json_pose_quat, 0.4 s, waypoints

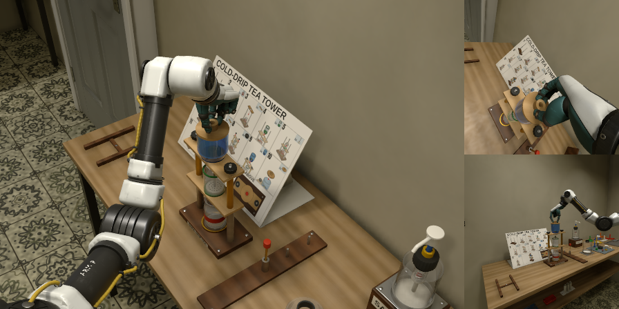R 654 -276 357, 1 1 -100, 97 -23 1, 17, tips 14 29 124, 24 61 125, 5 62 125, -10 43 56, -22 42 51. Base. Camera -295 -519 1148, 73 15 -67, 21 -98 0
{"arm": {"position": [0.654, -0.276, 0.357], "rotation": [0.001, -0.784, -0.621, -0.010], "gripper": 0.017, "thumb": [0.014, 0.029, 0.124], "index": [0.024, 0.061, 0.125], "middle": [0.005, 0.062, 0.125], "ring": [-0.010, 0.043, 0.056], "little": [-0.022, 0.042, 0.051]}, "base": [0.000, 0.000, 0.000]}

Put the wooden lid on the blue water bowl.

{"arm": {"position": [0.655, -0.277, 0.358], "rotation": [0.002, -0.784, -0.621, -0.009], "gripper": 0.005, "thumb": [0.015, 0.028, 0.124], "little": [-0.021, 0.042, 0.051]}}
